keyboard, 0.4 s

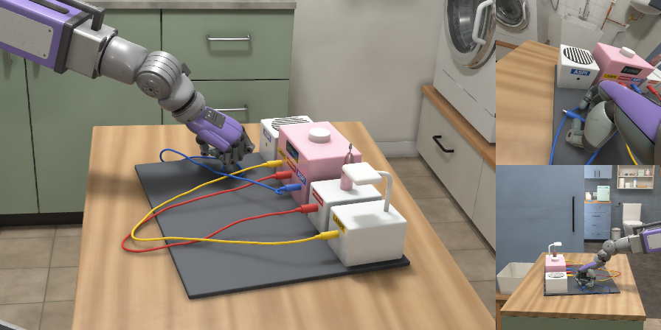R -18 653 1346, 4 94 32, 98 3 -21, 6, tips 17 30 104, 18 67 105, 6 36 87, -8 32 79, -18 32 70. Base. Camera 675, 2 44 90, 100 -4 0

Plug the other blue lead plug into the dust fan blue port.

> a1 f15 q2
